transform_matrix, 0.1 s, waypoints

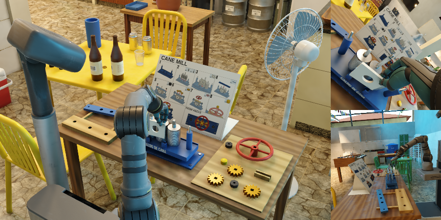R 526 231 158, 7 -2 -100, 100 0 7, 0, tips 11 31 104, 18 43 105, 5 45 105. Base. Camera -520 -462 985, 72 46 -52, 54 -84 0
matrix: 0.004 0.998 0.065 0.526 1.000 -0.003 -0.015 0.231 -0.015 0.065 -0.998 0.158; gripper: 0.000; thumb: 0.011 0.031 0.104; index: 0.018 0.043 0.105; middle: 0.005 0.045 0.105
base: 0.000 0.000 0.000

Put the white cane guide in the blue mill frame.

matrix: 0.049 0.995 0.090 0.526 0.999 -0.047 -0.025 0.232 -0.021 0.091 -0.996 0.149; thumb: 0.017 0.062 0.087; index: 0.016 0.020 0.090; middle: 0.004 0.034 0.099
base: 0.000 -0.001 0.000
